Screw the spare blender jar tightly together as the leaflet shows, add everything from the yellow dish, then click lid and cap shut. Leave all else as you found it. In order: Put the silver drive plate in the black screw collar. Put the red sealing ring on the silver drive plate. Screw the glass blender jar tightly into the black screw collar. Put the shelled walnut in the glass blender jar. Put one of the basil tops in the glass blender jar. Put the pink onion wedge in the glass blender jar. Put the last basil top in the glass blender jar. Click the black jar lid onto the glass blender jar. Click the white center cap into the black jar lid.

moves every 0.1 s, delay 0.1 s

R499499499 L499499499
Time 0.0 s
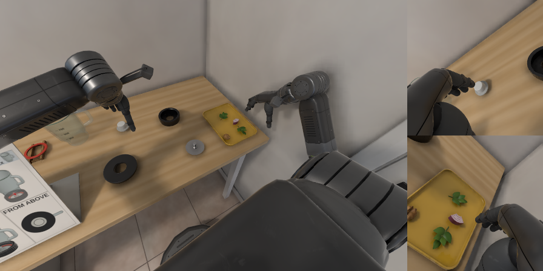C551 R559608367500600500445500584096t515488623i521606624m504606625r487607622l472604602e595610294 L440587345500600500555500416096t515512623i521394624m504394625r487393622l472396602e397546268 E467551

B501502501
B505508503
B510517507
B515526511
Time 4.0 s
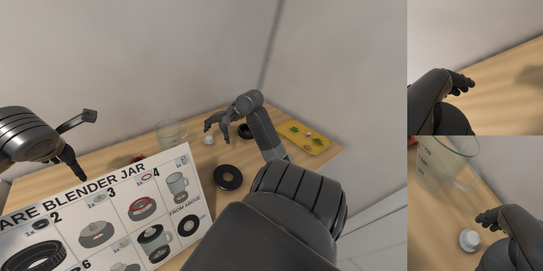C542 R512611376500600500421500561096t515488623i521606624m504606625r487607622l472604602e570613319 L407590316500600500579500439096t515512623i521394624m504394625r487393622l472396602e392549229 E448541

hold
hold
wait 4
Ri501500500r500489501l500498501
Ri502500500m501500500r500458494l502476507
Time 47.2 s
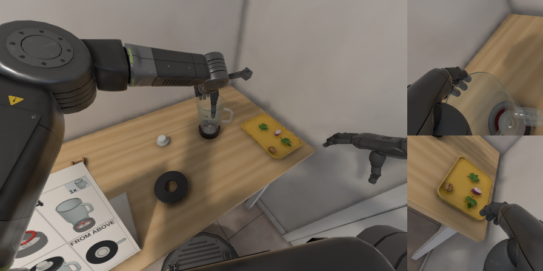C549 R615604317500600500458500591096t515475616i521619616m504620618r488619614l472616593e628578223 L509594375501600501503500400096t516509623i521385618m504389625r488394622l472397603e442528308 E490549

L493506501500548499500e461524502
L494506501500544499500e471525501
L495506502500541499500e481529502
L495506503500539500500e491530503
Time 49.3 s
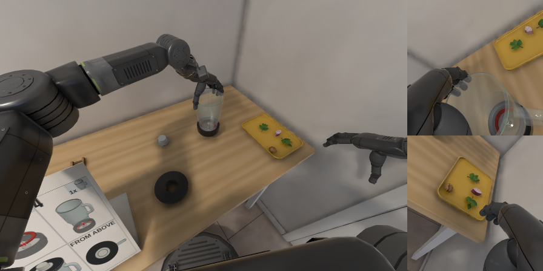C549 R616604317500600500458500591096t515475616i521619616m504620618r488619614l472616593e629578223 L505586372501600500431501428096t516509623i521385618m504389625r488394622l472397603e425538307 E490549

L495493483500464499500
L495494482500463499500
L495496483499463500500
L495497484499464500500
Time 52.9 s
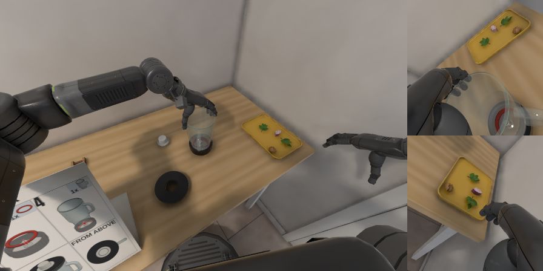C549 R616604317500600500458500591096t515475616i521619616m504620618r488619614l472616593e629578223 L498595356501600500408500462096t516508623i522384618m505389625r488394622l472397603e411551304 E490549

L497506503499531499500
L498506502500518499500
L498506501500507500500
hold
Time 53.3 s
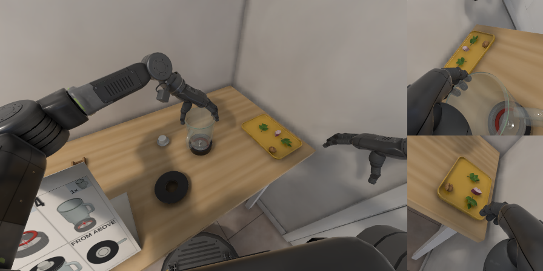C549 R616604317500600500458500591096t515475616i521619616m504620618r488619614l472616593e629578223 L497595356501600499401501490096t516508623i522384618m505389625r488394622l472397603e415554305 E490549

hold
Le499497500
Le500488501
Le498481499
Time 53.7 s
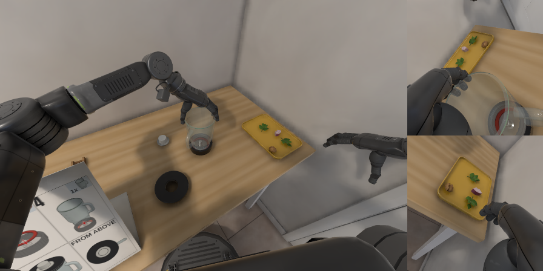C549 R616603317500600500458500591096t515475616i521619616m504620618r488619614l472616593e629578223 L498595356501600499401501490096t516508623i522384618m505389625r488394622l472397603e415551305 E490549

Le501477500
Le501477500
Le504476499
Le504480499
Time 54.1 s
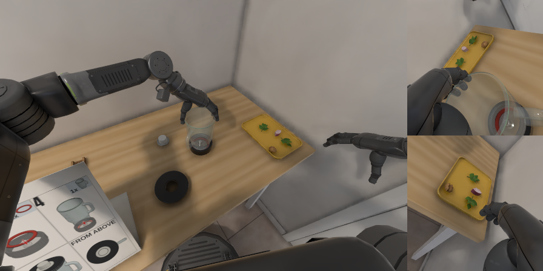C549 R616603317500600500458500591096t515475616i521619616m504620618r488619614l472616593e629578223 L498595356501600499401501490096t516508623i522384618m505389625r488394622l472397603e416540305 E490549

Le504488500
hold
hold
hold
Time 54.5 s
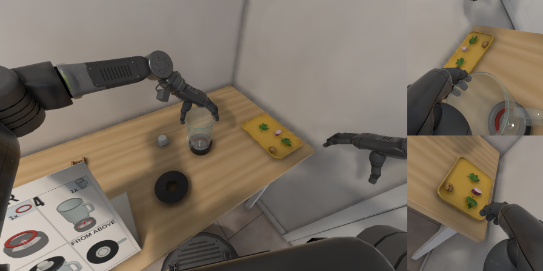C549 R616604317500600500458500591096t515475616i521619616m504620618r488619614l472616593e629578223 L497595356501600499401501490096t516508623i522384618m505389625r488394622l472397603e417537305 E490549

L497499501499498500500
L497494500499494500500
L498491500500484499500
L500490498500473499500e496466490
L500492496500466499500e503452487
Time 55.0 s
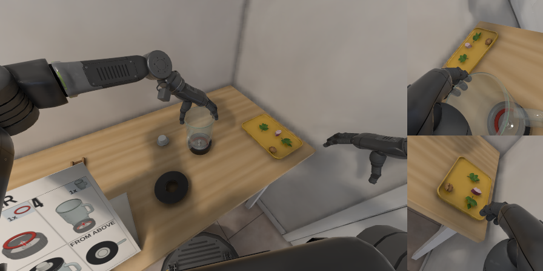C549 R616604317500600500458500591096t515475616i521619616m504620618r488619614l472616593e629578222 L497594355501600499403501474096t515508623i522384618m505389625r488394622l472397603e414530301 E490549

L501495495500464500500e518443486
L502496496500464500500e536436483
L502496497500468500500
L501496498500473499500
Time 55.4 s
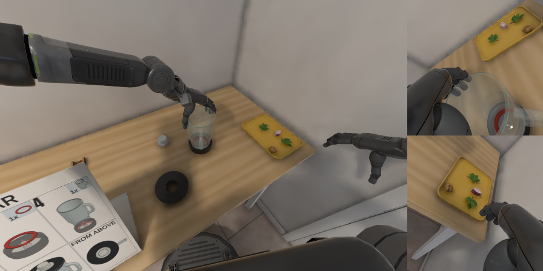C549 R616604317500600500458500591096t515475616i521619616m504620618r488619614l472616593e629578223 L498593354501600499428501431096t515508623i522384618m505389625r488394622l472397603e427506295 E490549

L500497499500475499500
L499497499500476500500e561468479
L499497498500475500500e547482484
L500497498500470500500e536491489
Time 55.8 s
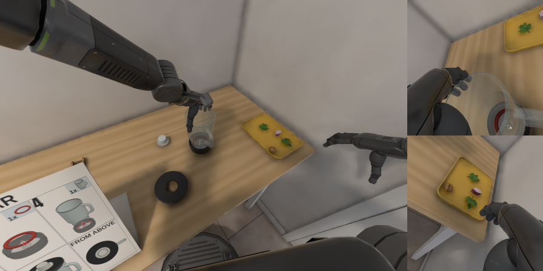C549 R616604317500600500458500591096t515475616i521619616m504620618r488619614l472616593e629578223 L498593354502600500455501411096t515508623i522385618m504389625r488394622l472397603e449492287 E490549

L500498499500465500500e524498495
L502497500501462499500e514505503
L503498500501455499500e507515514
L503498501500448499500e506526523
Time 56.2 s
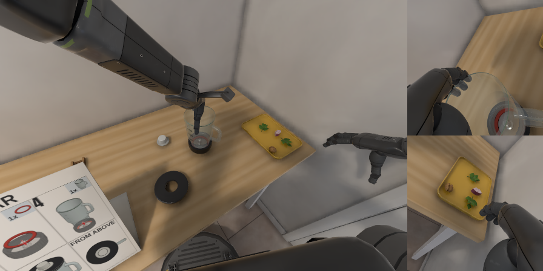C549 R615604317500600500458500591096t515475616i521619616m504620618r488619614l472616593e629578223 L499593354501600502504502400096t515508623i522385618m504389625r488394622l472397603e456494288 E490549

L503498501500444499500e508537529
L503499501499445500500e510545531
L502498500499452500500e510546528
L500500500499462499500e508542523
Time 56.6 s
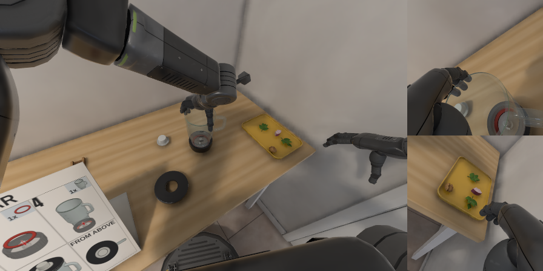C549 R615604317500600500458500591096t515475616i521619616m504620618r488619614l472616593e629578223 L500592354500600503572502431096t515508623i522384618m505389625r488394622l472397603e459510299 E490549

L499507500500476499500e505535517
L498513500500491500500e499528513
L498511498499510500500e484519510
L497506496499528500500e466517511
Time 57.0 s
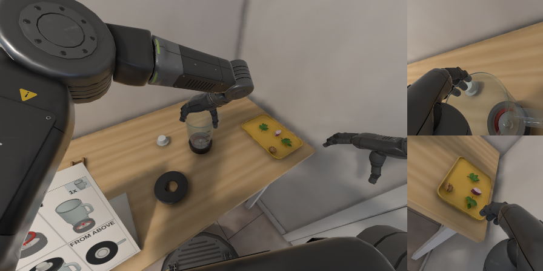C549 R615604317500600500458500591096t515475616i521619616m504620618r488619614l472616593e629578223 L500595355500600503588502453096t515509623i522384618m504389625r488394622l472397603e457521305 E490549

L497507496499544500500e449522511
L496506497499554500500t497470501i497530507e441519506
L495506497499560500500e439511498
L495506496500560500500e443506492
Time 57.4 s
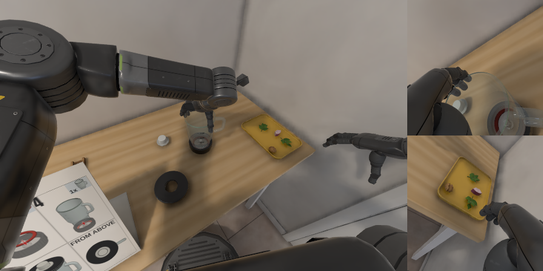C549 R615604317500600500458500591096t515475616i521619616m504620618r488619614l472616593e629578223 L499595355501600502545501411096t516508623i521385618m504389625r488394622l472397603e434526307 E490549

L495506497500559500500e448509490
L495506498500558500500e454511489
L495506499500552500500e465513491
L495506499500544500500e476514494
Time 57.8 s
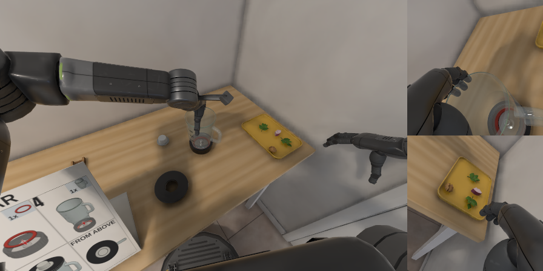C549 R616604317500600500458500591096t515475616i521619616m504620618r488619614l472616593e629578223 L498595355501600501466501406096t517509623i521385618m505389625r488394622l472397603e415529302 E490549

L496506500500540499500e483517497
L496506502500539499500
L496506502499537499500
L496506502499537500500e498544505
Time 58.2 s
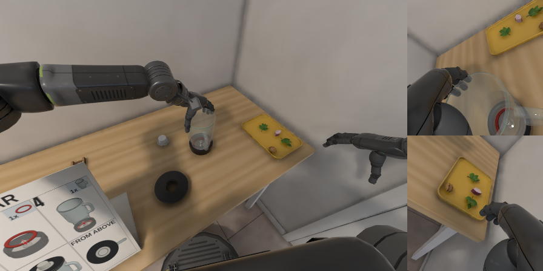C549 R616604317500600500458500591096t515475616i521619616m504620618r488619614l472616593e629578223 L498595355501600500422501437096t517509623i521385618m504389625r488394622l472397603e410537302 E490549

L497506502500537500500t494469501i498528508e505551507
L498506502499536499500
L498506502499529499500
L498506501500516499500
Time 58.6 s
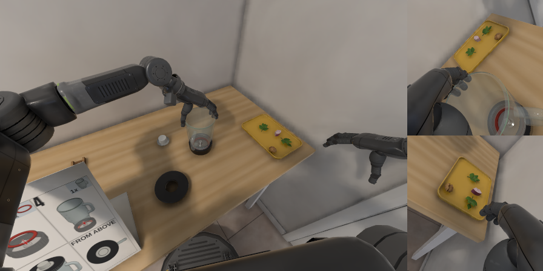C549 R616604317500600500458500591096t515475616i521619616m504620618r488619614l472616593e629578223 L497596356501600499402501481096t517509623i522384618m505389625r488394622l472397603e414552305 E490549

hold
hold
hold
Le501497501
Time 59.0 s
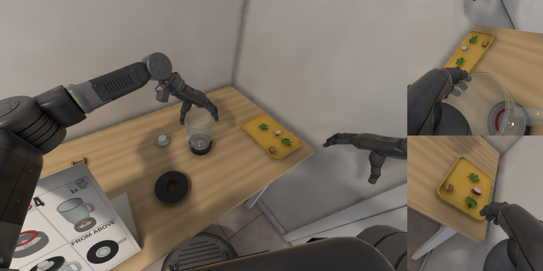C549 R616604317500600500458500591096t515475616i521619616m504620618r488619614l472616593e629578223 L497596356501600499401501489096t516508623i522384618m505389625r488394622l472397603e415552305 E490549

Le501487501
Le501479500
Re500500500 Le502478500
Le504479500
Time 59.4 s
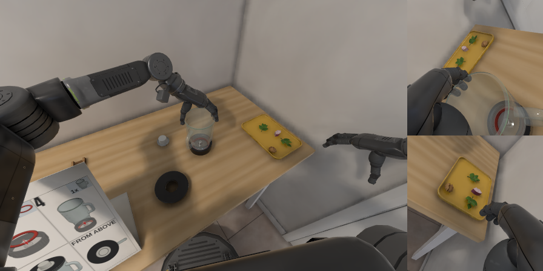C549 R616604317500600500458500591096t515475616i521619616m504620618r488619614l472616593e629578223 L497596356501600499401501490096t516508623i522384618m505389625r488394622l472397603e415545305 E490549

L498506500499500500500e504481499
Le504488500
hold
hold
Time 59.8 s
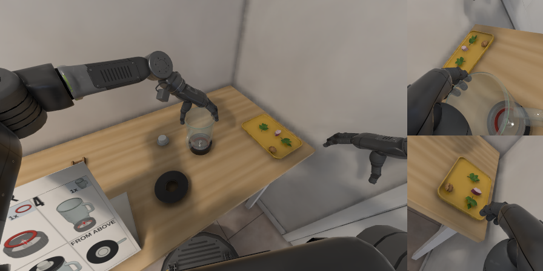C549 R616604317500600500458500591096t515475616i521619616m504620618r488619614l472616593e629578223 L497596356501600499401501489096t516508623i522384618m505389625r488394622l472397603e416538305 E490549

hold
hold
L498499500500499500500
L498494500500495500500
L498491499500484500500e495479494
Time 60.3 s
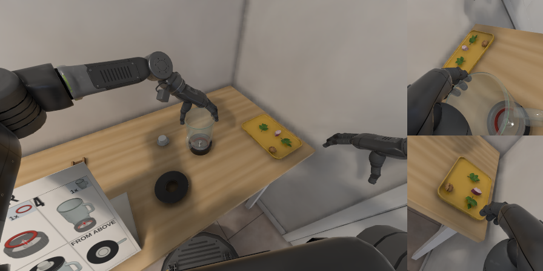C549 R616604317500600500458500591096t515475616i521619616m504620618r488619614l472616593e629578223 L497595356501600499401500487096t516508623i522385618m505389625r488394622l472397603e416537304 E490549

L500490498500473499500e495464489
L501492496501466499500e502453487
L502495495500464500500e517444486
L502495496500464500500e536435484
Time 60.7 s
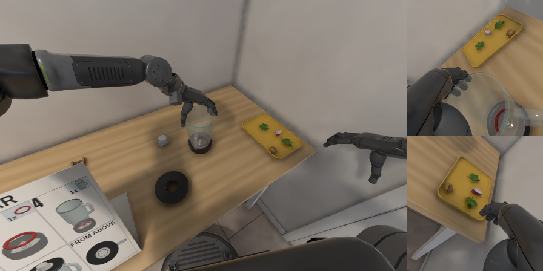C549 R616603317500600500458500591096t515475616i521619616m504620618r488619614l472616593e629578223 L498593355501600499416501446096t515508623i522385618m504389625r488394622l472397603e417519299 E490549

L501496497500468499500
L501496498500472499500
L500497498500474500500
L499497499500475500500e564468478
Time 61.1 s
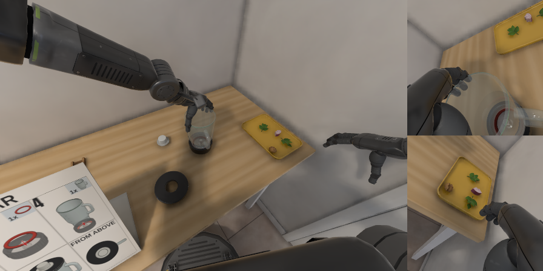C549 R616604317500600500458500591096t515475616i521619616m504620618r488619614l472616593e629578223 L498593354502600500445501416096t515508623i522385618m505389625r488394622l472397603e439497291 E490549

L499497498500473500500e548482484
L501497498500468499500e534493490
L501497500501463499500e521500498
L502498500500459499500e511509507
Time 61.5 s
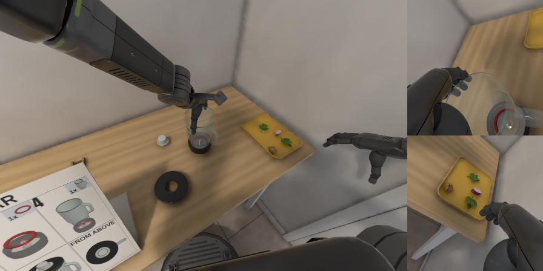C549 R615604317500600500458500591096t515475616i521619616m504620618r488619614l472616593e629578223 L498593354501600501486501401096t515508623i522385618m505389625r488394622l472397603e455492286 E490549

L503498500500452499500e506519517
L503498500500446500500e507530525
L503498501500443500500e509541531
L503498501500446499500e510547531
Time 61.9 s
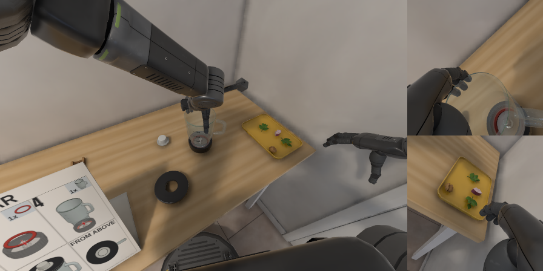C549 R615604317500600500458500591096t515475616i521619616m504620618r488619614l472616593e629578223 L500593354500600503555502416096t515508623i522385618m504389625r488394622l472397603e457502295 E490549

L502499501499454499500e510546526
L499502500499466500500e508540520
L498509499499481500500e504532515
L498514499500497500500e495526512
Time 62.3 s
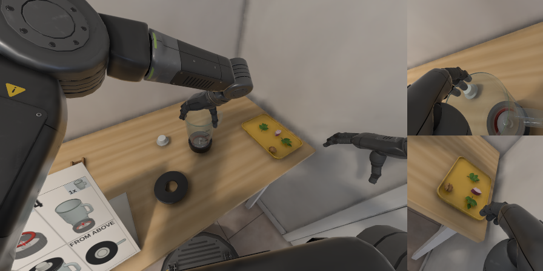C549 R615604317500600500458500591096t515475616i521619616m504620618r488619614l472616593e629578223 L500595354499600502589502454096t515508623i522385618m504389625r488394622l472397603e459519303 E490549

L498509498500515499500e479517510
L498507497499532500500e460518510
L497507497499547500500e445524510
L496507498499557500500e439519504
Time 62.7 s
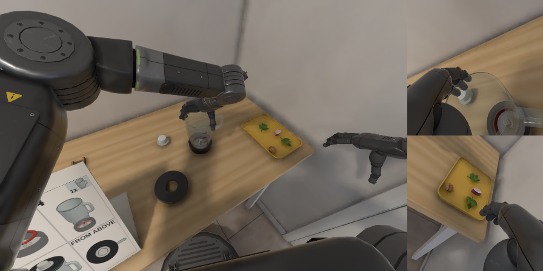C549 R615604317500600500458500591096t515475616i521619616m504620618r488619614l472616593e629578223 L499595355500600502566501425096t515508623i522384618m504389625r488394622l472397603e444526307 E490549

L496506497499560500500e441509496
L496506497500560501500e446506491
L496507498500560500500e449510489
L496506498500557500500e457511489
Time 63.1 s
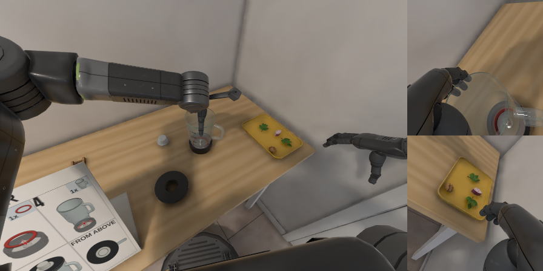C549 R616604317500600500458500591096t515475616i521619616m504620618r488619614l472616593e629578223 L499595355501600501489501401096t515508623i522384618m504389625r488394622l472397603e422528304 E490549

L496506498500550500500e468512491
L496507499500543500500e479515495
L496506500499539500500e486518498
L496506500499538500500e491524501
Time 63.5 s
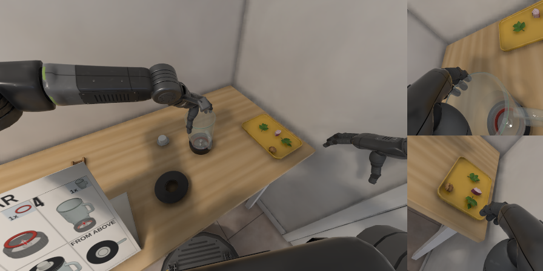C549 R616604317500600500458500591096t515475616i521619616m504620618r488619614l472616593e629578223 L498596355501600500433501426096t515508623i522384618m504389625r488394622l472397603e411533302 E490549

L497506501500537499500e494534503
L496506501500536500500e501541506
L496506501499537500500t497470501i497530508e508538507
L497506501499536500500e518529510
